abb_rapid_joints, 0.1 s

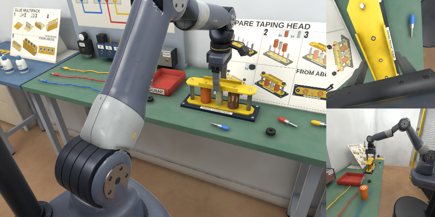R joints -9 50 58 0 72 -96, 624 88 108, 0 0 -100, -96 -26 0, 68. Torso joints 470. Camera -81 -358 565, 57 61 -56, 68 -72 -9
MoveAbsJ [-8.9,49.8,57.9,-0.1,72.4,-96.5], vmax, fine, tool0;
g_MoveTo 68.1;
Set_torso [469.9];

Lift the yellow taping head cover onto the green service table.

MoveAbsJ [-8.8,50.0,57.6,-0.1,72.5,-96.5], vmax, fine, tool0;
g_MoveTo 28.0;
